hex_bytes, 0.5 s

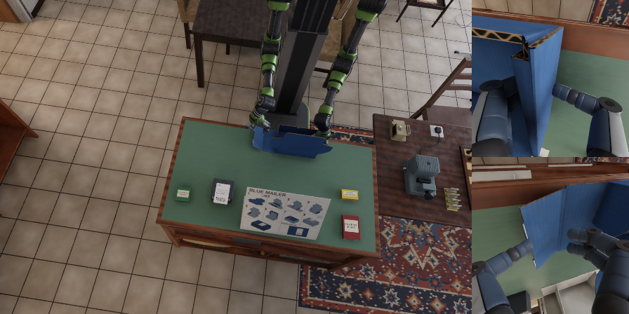R 234 1749 995, 23 92 -30, 96 -26 -5, 44, tips 0 -31 128, 12 30 131, -12 30 131. L 581 1788 934, -24 96 -13, 96 22 -14, 2, tips 0 9 124, 12 -10 128, -12 -11 129. Base. Camera 1797, 5 90 43, 100 -5 0

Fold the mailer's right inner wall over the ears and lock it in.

7DA8A675C65080080CC798007EE8198008008008008008008018057FF800800800FFF800800800800800800800800800801802803
